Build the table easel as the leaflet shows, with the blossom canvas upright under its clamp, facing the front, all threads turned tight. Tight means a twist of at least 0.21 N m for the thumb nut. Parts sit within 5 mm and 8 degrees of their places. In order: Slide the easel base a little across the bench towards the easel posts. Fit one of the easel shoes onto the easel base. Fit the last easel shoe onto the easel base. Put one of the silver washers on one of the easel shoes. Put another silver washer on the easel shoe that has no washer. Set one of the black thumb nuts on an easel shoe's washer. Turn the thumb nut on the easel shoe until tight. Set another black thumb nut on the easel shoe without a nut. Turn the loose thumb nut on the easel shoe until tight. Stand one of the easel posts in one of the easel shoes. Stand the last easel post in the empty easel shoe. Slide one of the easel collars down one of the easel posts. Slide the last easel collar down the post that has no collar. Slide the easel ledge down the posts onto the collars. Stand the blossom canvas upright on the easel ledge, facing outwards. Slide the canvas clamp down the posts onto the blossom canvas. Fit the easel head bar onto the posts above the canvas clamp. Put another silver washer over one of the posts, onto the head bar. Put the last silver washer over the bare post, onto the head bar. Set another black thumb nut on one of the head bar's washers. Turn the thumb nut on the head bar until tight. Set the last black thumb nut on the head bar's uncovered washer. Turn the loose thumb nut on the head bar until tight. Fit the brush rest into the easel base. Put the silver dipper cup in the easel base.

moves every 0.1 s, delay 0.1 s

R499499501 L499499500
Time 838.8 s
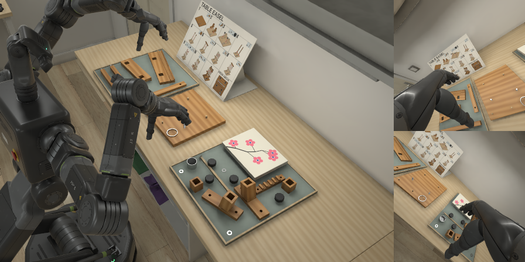C544 R470688447500600500576500564096t515488623i521606624m504606625r487607622l472604602e437687372 L454672543500600500424500435096t515512623i521394624m504394625r487393622l472396602e371653565

R498496500 L498496500
R498490500e498493498 L497490500e506502500
R497482499500500499500e495483496 L497482499500500499500e509500500
R497475499e493473495 L497475499e510495498
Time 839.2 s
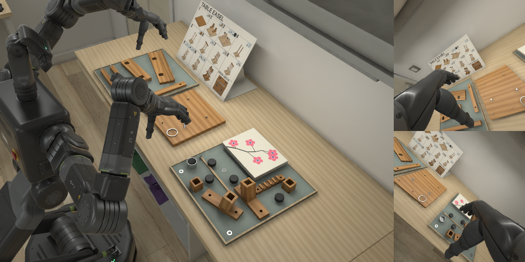C544 R470686447500600500576500565096t515488623i521606624m504606625r487607622l472604602e436686372 L453670543500600500424500435096t515512623i521394624m504394625r487393622l472396602e371653565

R497470500e491466495 L497470499e509490493
R498470500e491465496 L498470500e507487492
R499473501501500500500e493469496 L499474501e505486492
R500476501e495473496 L500477501e504485494
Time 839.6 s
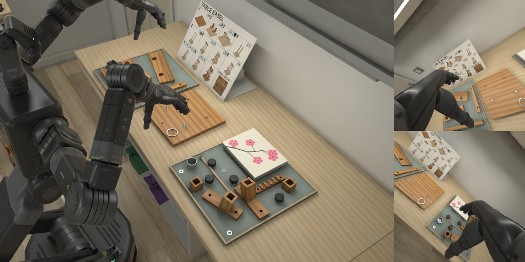C544 R469675447501600500576499565096t515488623i521606624m504606625r487607622l472604602e433673370 L453659542501600500424500435096t515512623i521394624m504394625r487393622l472396602e374650564

R500475502e496472497 L499477501e504485493
R500477501e497473498 L499478501e503485494
R499477501e497474498 L499478502e503485494
R499479502e498476498 L500479502e504485494
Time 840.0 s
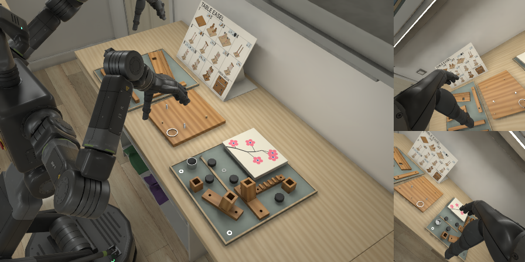C544 R469666447500600501576499564096t515488623i521606624m504606625r487607622l472604602e430662369 L453651542500600500424500435096t515512623i521394624m504394625r487393622l472396602e375644561

R500477502e498473499 L500478501e505485493
R500476502499500500500e498473499 L500478501e505485493
R500477501e498475499 L500479502e506487493
R500481502e499479499 L500482502e507491494
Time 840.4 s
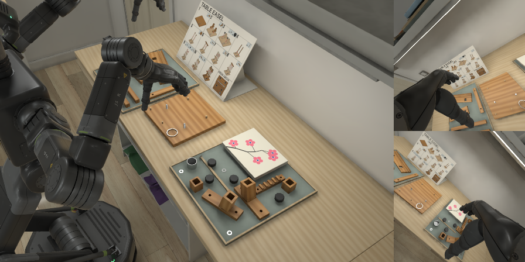C544 R470658447500600500576500564096t515488623i521606624m504606625r487607622l472604602e429651368 L453643542500600500424500435096t515512623i521394624m504394625r487393622l472396602e377639560

R500486502e501485498 L500487502e508495496
Re503493498 Le508501497
hold
L499501501500500501500
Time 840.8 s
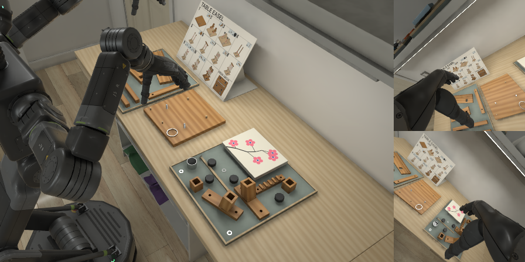C544 R470654447500600500576500565096t515488623i521606624m504606625r487607622l472604602e429644368 L454638543500600500424500435096t515512623i521394624m504394625r487393622l472396602e379637559

hold
hold
hold
R499499501
R500500501501500501500
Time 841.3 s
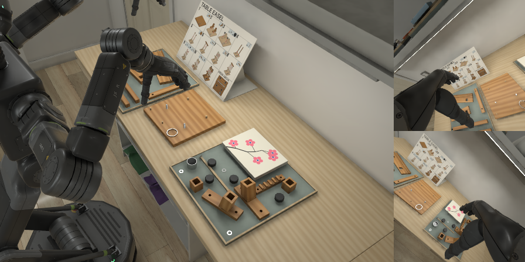C544 R470654447500600500576500565096t515488623i521606624m504606625r487607622l472604602e429645368 L454639543500600500424500435096t515512623i521394624m504394625r487393622l472396602e379637558

R502503501502500501500
R503506501503500502500e504512498
R504510502504500503500e505516498
R504513504505499504500e506518499
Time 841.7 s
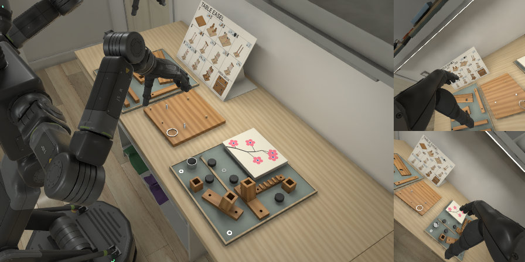C544 R471656447498600503576499564096t515488623i521606624m504606625r487607622l472604602e430647368 L454639543500600500424500435096t515512623i521394624m504394625r487393622l472396602e379637558

R505517507505498504500
R505518511506498504500
R504520516506497504500e516528506
R503520522506495504500e520529510
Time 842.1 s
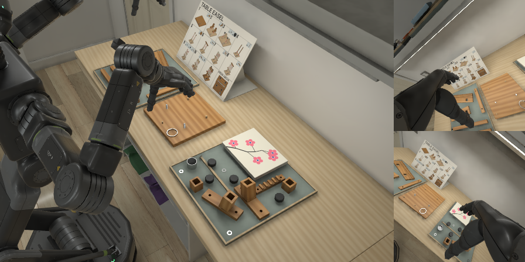C544 R473662450493599510575499566096t515488623i521606624m504606625r487607622l472604602e433655368 L454639543500600500424500435096t515512623i521394624m504394625r487393622l472396602e379637558

R500520529505493504500e523527514
R498519535504491503500
R494518539503490502500e523519521
R491515543503489501500e524513523 Le501498499
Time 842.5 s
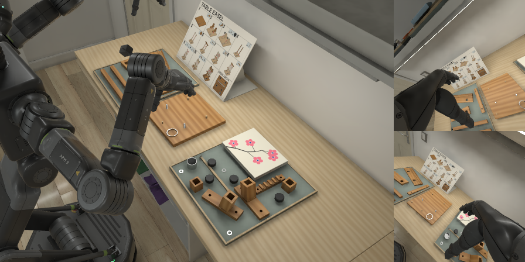C544 R473670461487598516568498573096t515488623i521606624m504606625r487607622l472604602e442666373 L454639543500600500424500435096t515512623i521394624m504394625r487393622l472396602e379637558

R487512545502488500500e523506525 Le501499498
R484509546500488498500e524501528
R481508544498488497500e523496530 Le501499497
R480506542497488496500e521491529
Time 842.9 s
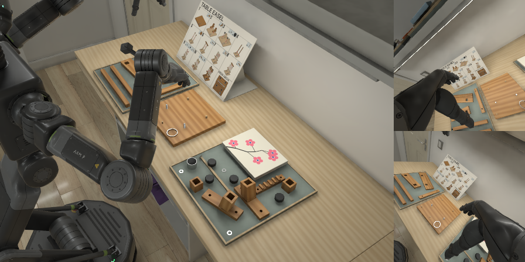C544 R469675478485598515556497582096t515488623i521606624m504606625r487607622l472604602e452670383 L454639543500600500424500435096t515512623i521394624m504394625r487393622l472396602e379637559

R479505539497488495500e518488529 Le501501498
R480503534496490494500e514485526 Le501500498
R481503529496491493500e511483524
R484502523496492493500e508483520
